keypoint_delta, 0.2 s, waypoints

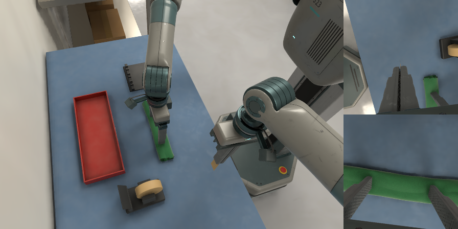R -18 730 419, 0 100 0, -30 0 96, 110. L 161 585 241, -13 99 -5, -95 -14 -29, 2. Base. Camera 756, 4 84 55, 100 -5 0

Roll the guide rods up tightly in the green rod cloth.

R500506500502500501500500501 L481543591420464479407475474 B500500500
